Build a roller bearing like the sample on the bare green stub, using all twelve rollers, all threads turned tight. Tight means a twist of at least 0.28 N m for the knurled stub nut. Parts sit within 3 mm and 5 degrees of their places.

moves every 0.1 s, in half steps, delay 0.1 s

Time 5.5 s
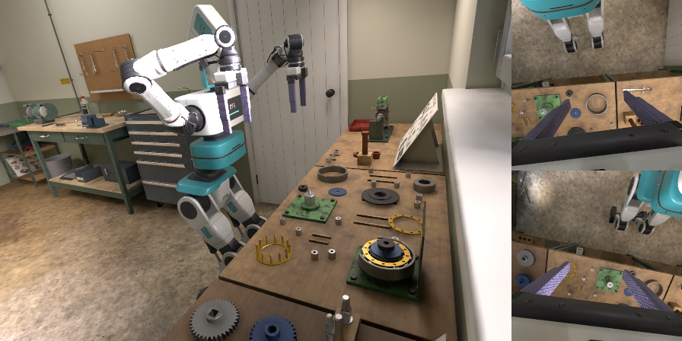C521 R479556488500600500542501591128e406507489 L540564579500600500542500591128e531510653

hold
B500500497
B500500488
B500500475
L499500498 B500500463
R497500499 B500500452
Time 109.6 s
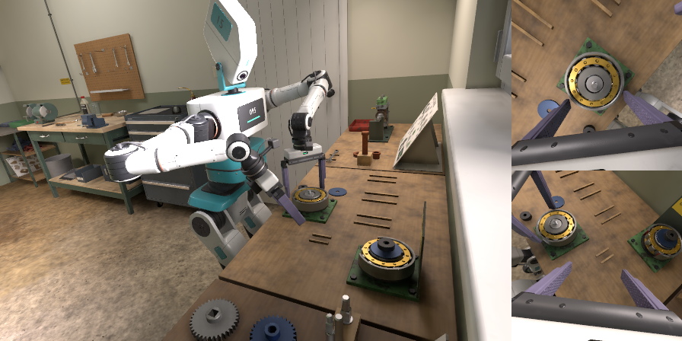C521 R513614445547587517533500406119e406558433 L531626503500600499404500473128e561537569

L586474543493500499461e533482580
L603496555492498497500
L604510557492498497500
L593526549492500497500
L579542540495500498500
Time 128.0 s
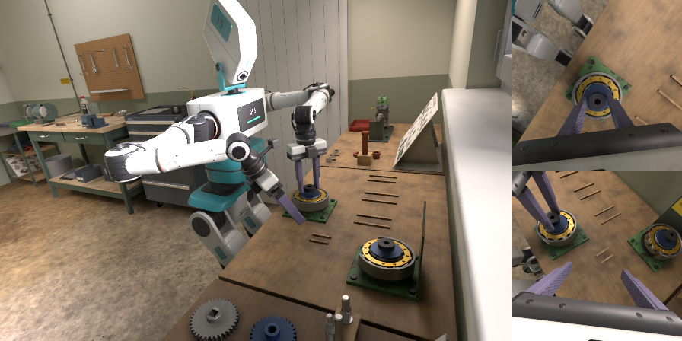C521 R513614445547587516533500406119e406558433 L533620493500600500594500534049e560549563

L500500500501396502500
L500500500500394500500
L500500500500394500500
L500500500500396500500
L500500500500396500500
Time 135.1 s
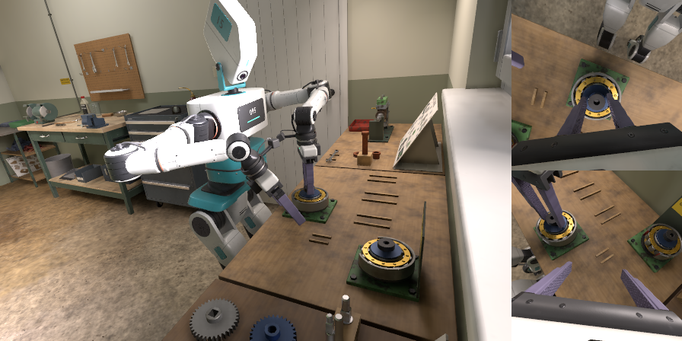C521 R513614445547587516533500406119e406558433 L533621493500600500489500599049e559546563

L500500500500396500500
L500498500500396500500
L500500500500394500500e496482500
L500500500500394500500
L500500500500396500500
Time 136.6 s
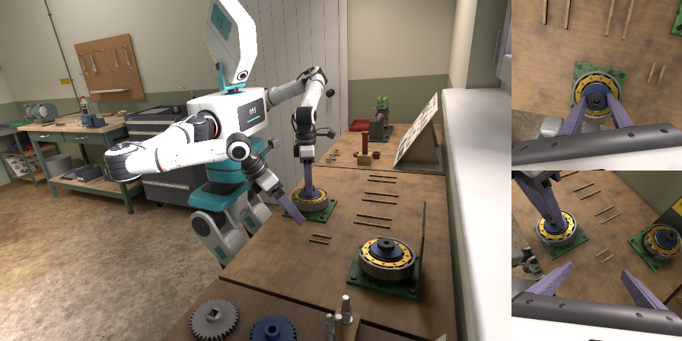C521 R513614445547587516533500406119e406557433 L534621493500600500494500400049e555533562

L500500500500414500500
L500500500500436500460
L500500500500464500460
L500500500500490500460
L500500500500520500500
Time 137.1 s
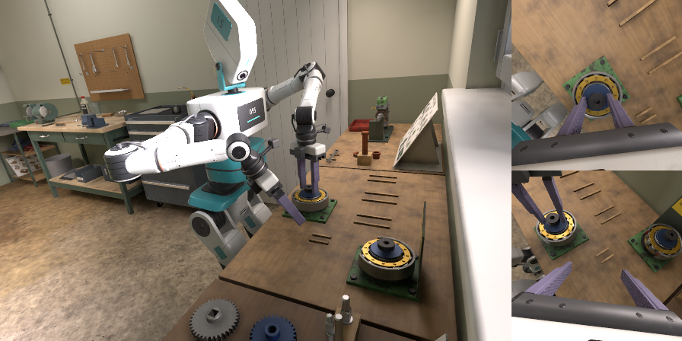C521 R513614445547587517533500406119e406557433 L534621493500600500559500419049e552529562

L500500500500548500461
L500500500500576500500
L500500500500596500500
L500500500500606500500
L500500500500606500500
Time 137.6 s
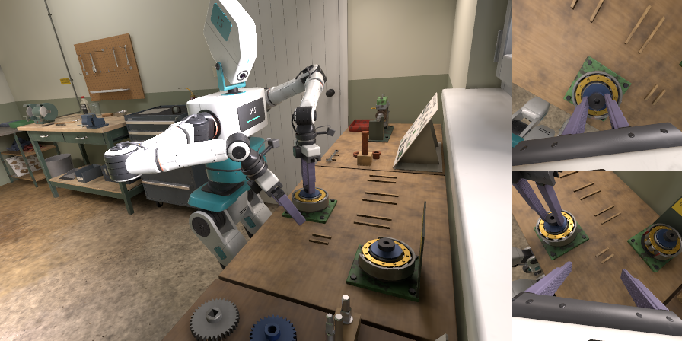C521 R513614445547587517533500406119e406557433 L533621493500600500511500401039e554532562

L500500500500606500500
L500500500500606500500
L500500500500606500500
L500500500500606500500
L499500498500606500500
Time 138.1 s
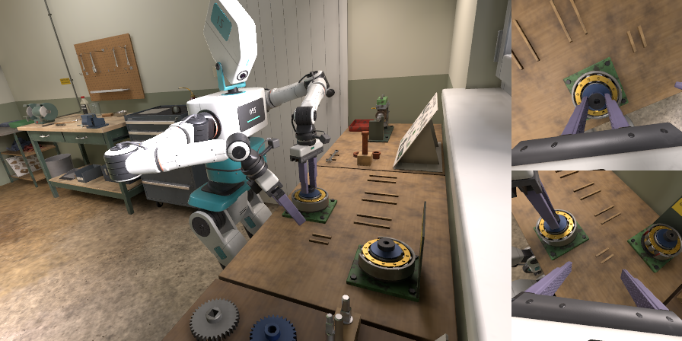C521 R513614445547587516533500406119e406557433 L534621493500600500422500437039e557538563

L499500498500606500500
L499500498500606500500
L499500498500606500500
L499500498500606500500
L499500498500606500500
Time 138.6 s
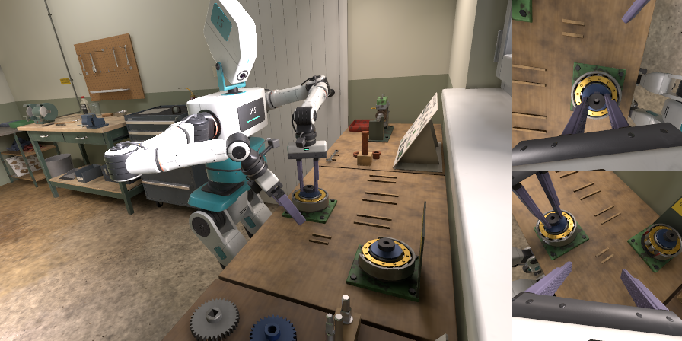C521 R513614445547587516533500406119e406557433 L534621493500600500405500531039e559542563

L499500498500606500500e501504502
L499500498501606502500
L497500499501606502500
L497500499499606503500
L497500499501606502500
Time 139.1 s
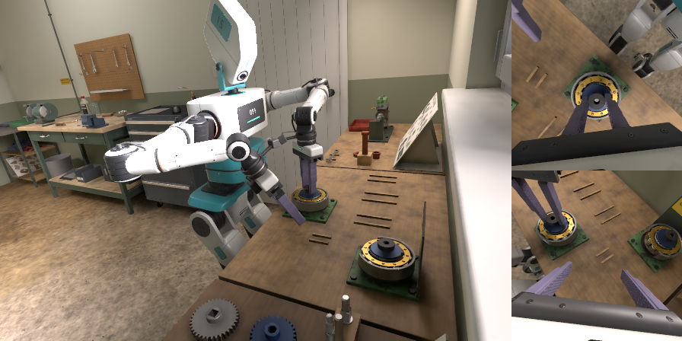C521 R513614446547587516533500406119e406558433 L534621493500600500474500597039e559545563

L497500499500606500500
L498500501500608500500
L498500501500608500500
L498500501500606500500
L498500501500602500500
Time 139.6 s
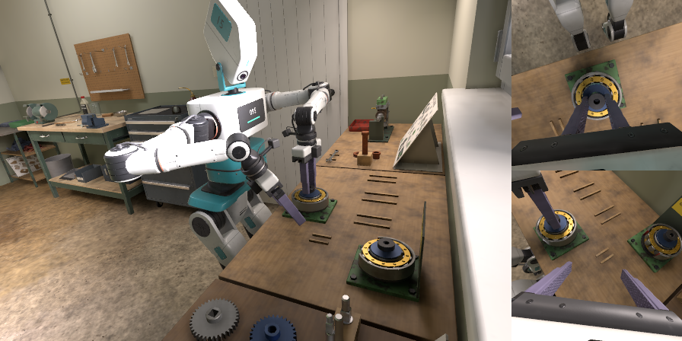C521 R513614445547587517533500406119e406558433 L534621493500600500567500574039e560548563

L498500501500586500500
L498500501501564502500
L498500501501536502500
hold
L498500501500502500500
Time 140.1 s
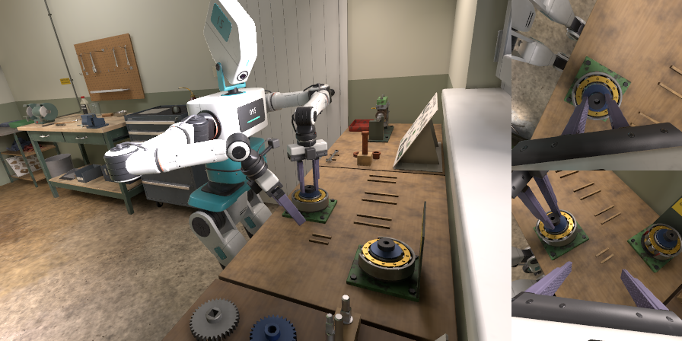C521 R513614445547587517533500406119e406558433 L534621493500600500599500515039e560550563

hold
L498500501500500500510
L498500501500498500500
L498500501500492500500
L498500501500472500500
L498500501500448500500
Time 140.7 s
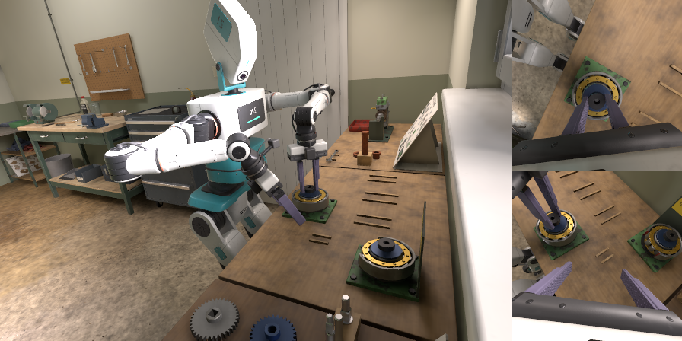C521 R513614445547587517533500406119e406558433 L534621493500600500599500516039e560550563

L502500499500424500500e499486503
L502500499500404500500
L500500500500396500500
L500500500500396500500
L500500500500396500500
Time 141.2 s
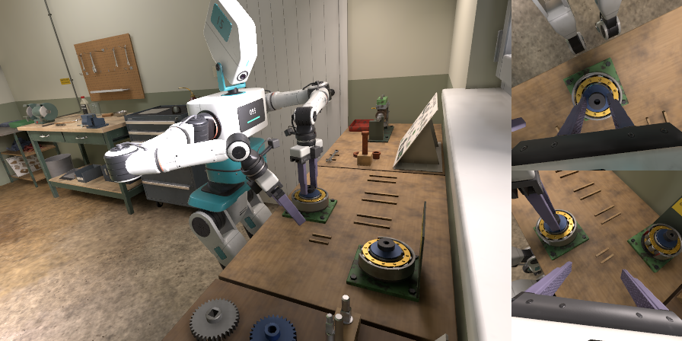C521 R513614445547587517533500406119e406558433 L533621493500600500563500578049e560548563

L500500500500394500500
L500500500500394500500
L500500500500394500500
L500500500500394500500
L500500500500396500500
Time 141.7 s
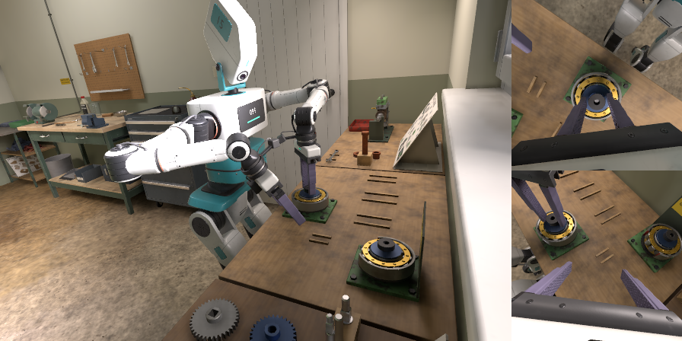C521 R513614445547587516533500406119e406558433 L533621493500600500469500595049e559545563

L502498499500396500500
L502500499500394500500
L500500500500394500500
L498500501500396500500
L500500500499396498500e496480500
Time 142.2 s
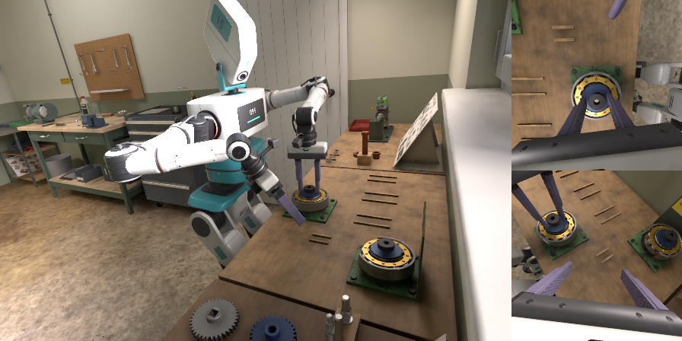C521 R513614445547587516533500406119e406558433 L534621493500600500404500526049e558543563

L500500500499394498500
L500500500500394500500
L500500500500396500500
L500500500500396500500
L500500500500394500500
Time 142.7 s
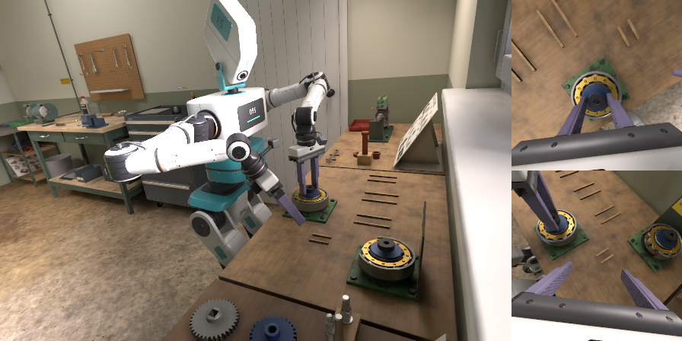C521 R513614445547587517533500406119e406557433 L534621493500600500425500434049e557538562

L500500500500394500500e489478497
L500500500500396500500
L500498500500396500500
L501500502500398500500
L500500500500414500500
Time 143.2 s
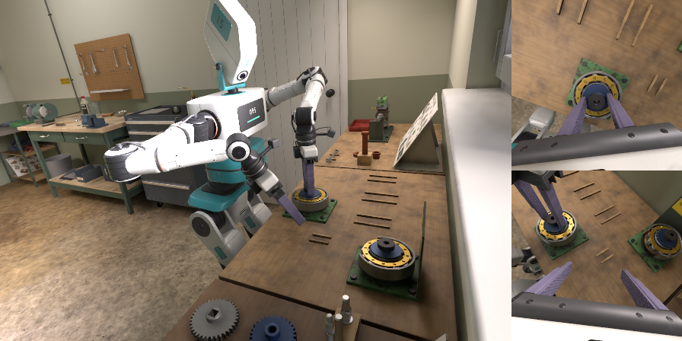C521 R513614445547587517533500406119e406558433 L534621493500600500514500401049e555533562

L500500500500436500460
L500500500500464500460
L500500500501490502460
L498500501501520502500
L500500500500548500500
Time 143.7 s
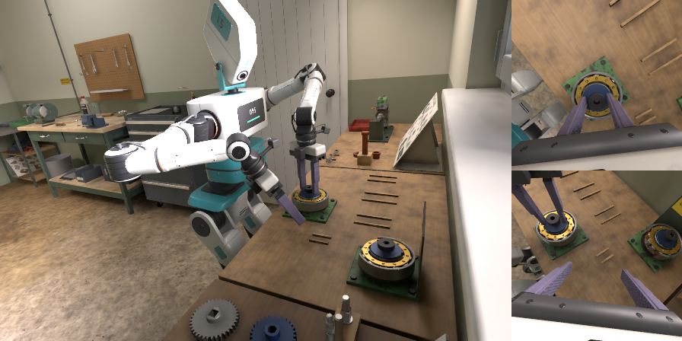C521 R513614445547587516533500406119e406557433 L534621493500600500559500419049e553530562

L500500500500576500490
L500500500500596500490
L500500500500604500490
L500500500500606500500
L500500500498606501500
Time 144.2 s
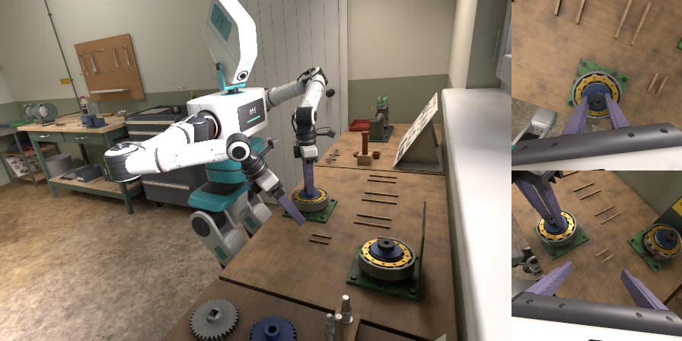C521 R513614445547587516533500406119e406558433 L534621493500600500491500400040e555535562

L500500500498606501500
L500500500500606500500
L500500500498606501500e505510502
L500500500498606501500
L499500498498606501500
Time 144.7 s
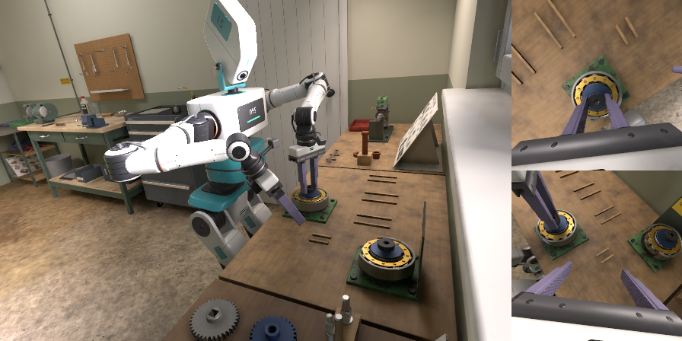C521 R513614445547587516533500406119e406557433 L534621493500600500412500453040e557539563

L499500498500606500500
L499500498500606500500
L499500498501606502500
L499500498501606502500
L499500498499606503500
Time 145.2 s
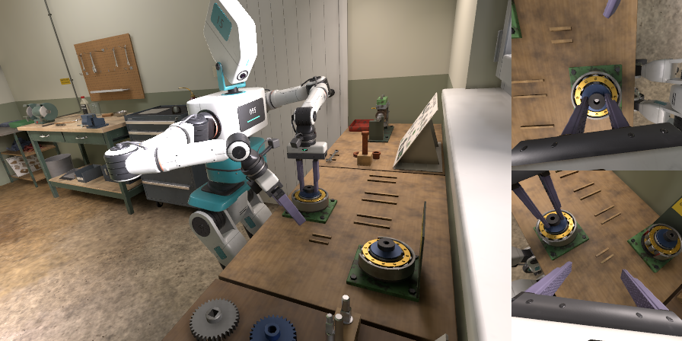C521 R513614446547587516533500406119e406557433 L534621493501600500413500549040e559543563

L499500498499606503500
L497500499501606502500
L497500499500606500500
L498500501500608500500
L498500501500608500500
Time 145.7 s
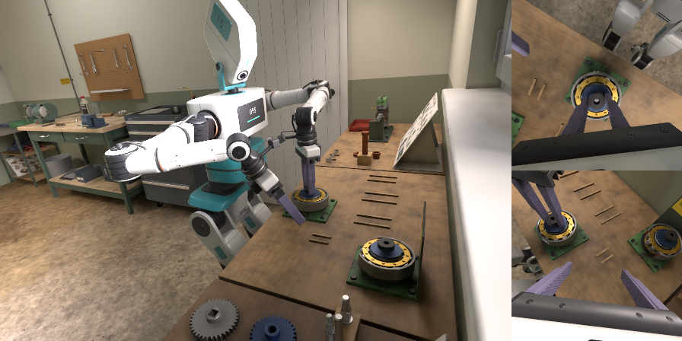C521 R513614445547587516533500406119e406557433 L534621493500600500493500600040e560547563

L498500501500606500500
L498500501500606500500
L498500501500606500500
L498500501500602500500
L498500501500586500500
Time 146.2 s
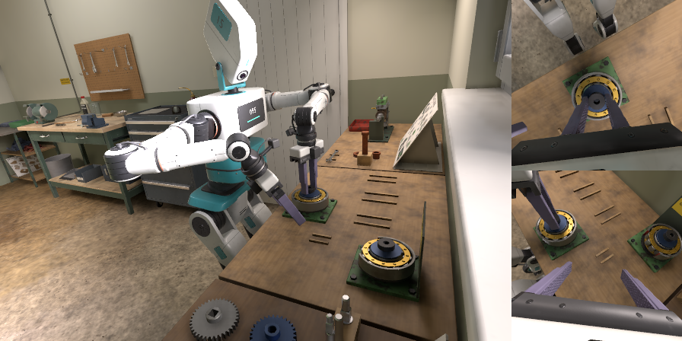C521 R513614445547587517533500406119e406557433 L534622493500600500580500559040e560550563

L498500501500566500500
L498500501500536500500
hold
hold
L498500501500498500510
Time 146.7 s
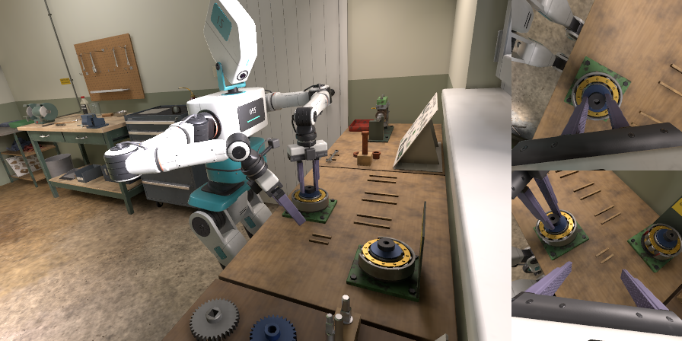C521 R513614445547587517533500406119e406557433 L534622493500600500599500514040e560551563

L498500501500492500500
L498500501500474500500e498488501
L498500501500450500500
L502500499500424500500
L502500499500404500500
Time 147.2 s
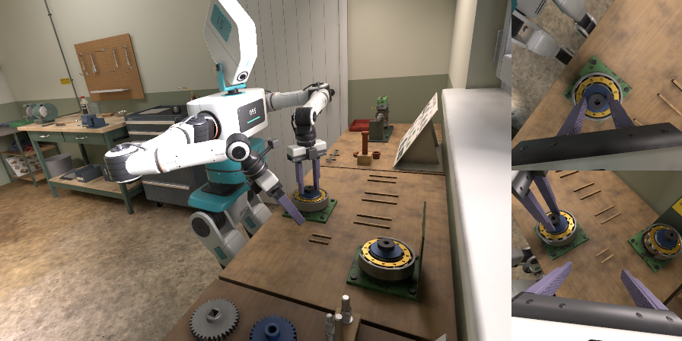C521 R513614445547587517533500406119e406558433 L533622493500600500592500540050e560549563

L500500500500396500500
L500500500500394500500
L500500500501394502500
L500500500500394500500
L500500500500396500500
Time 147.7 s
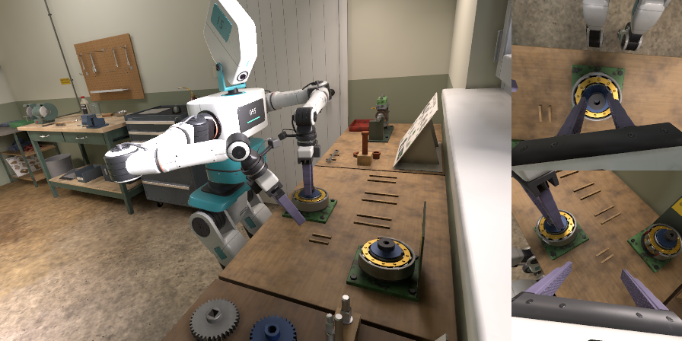C521 R513614445547587516533500406119e406558433 L533622493500600500518500598050e560547563

L500500500500396500500
L502500499500394500500
L500500500500394500500
L500498500500394500500
L500500500500396500500
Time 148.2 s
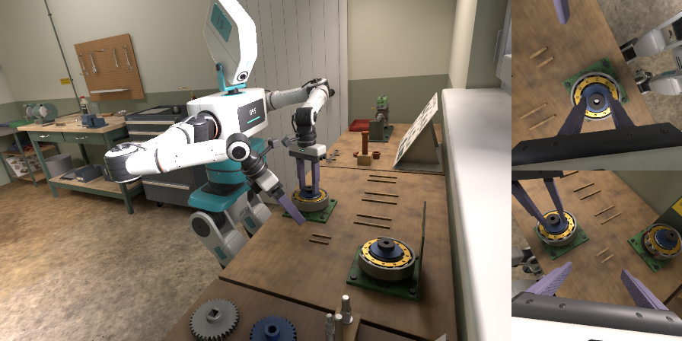C521 R513614445547587517533500406119e406558433 L533622493500600500428500569050e559545563

L500500500500396500500
L500500500500394500500
L500500500500394500500e495478498
L500500500500396500500
L500500500500396500500
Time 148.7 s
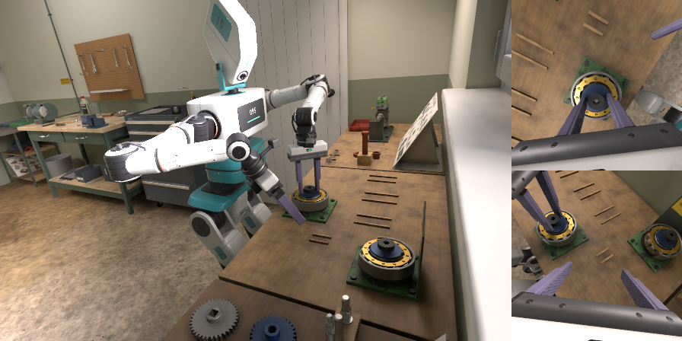C521 R513614445547587516533500406119e406558433 L533622493500600500403500477050e558541563

L500500500500394500500
L500498500500394500500
L500500500500396500500
L500500500502396499500
L500500500502394499500
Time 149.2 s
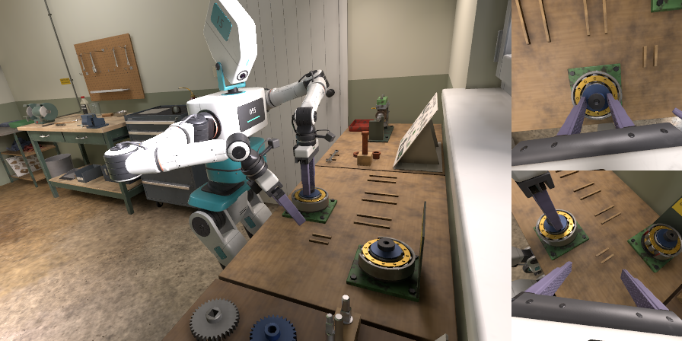C521 R513614445547587517533500406119e406557433 L534622493500600500465500406050e557537563

L500500500500394500500
L501500502500398500500
L500500500500416500500
L500500500500436500460
L500500500500462500460
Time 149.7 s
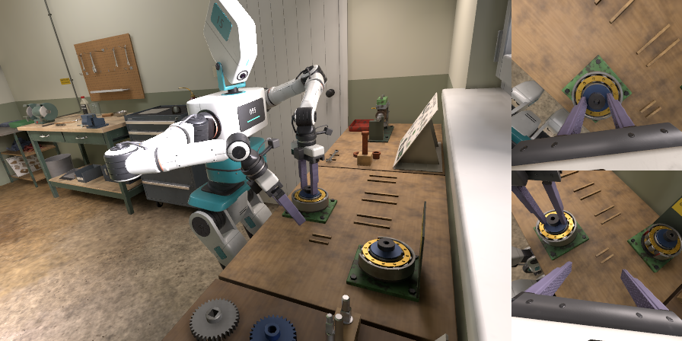C521 R513614445547587516533500406119e406557433 L534622493500600500551500414050e554532562

L500500500500490500460
L500500500500522500500
L500500500500550500500
L500500500500578500490
L500500500500596500490
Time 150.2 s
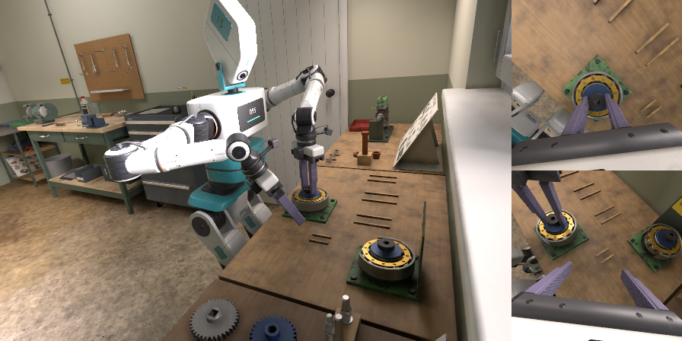C521 R513614445547587516533500406119e406557433 L534622493500600500538500407039e554532562

L500500500500604500490
L500500500500608500500
L500500500500608500500
L500500500500608500500
L500500500500608500500
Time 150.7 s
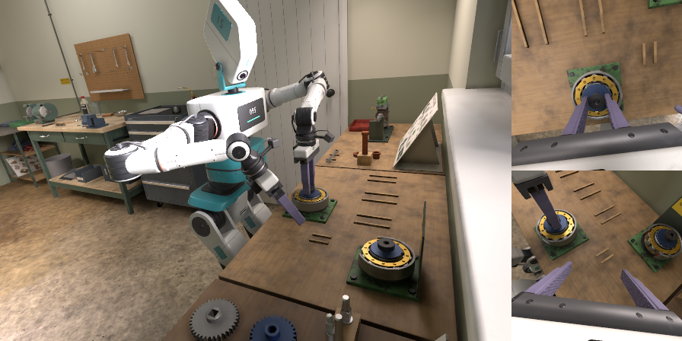C521 R513614445547587516533500406119e406557433 L534622493500600500443500418039e557538562

L500500500500606500500
L500500500500606500500
L499500498500608500500e503510501
L499500498500608500500
L499500498500608500500
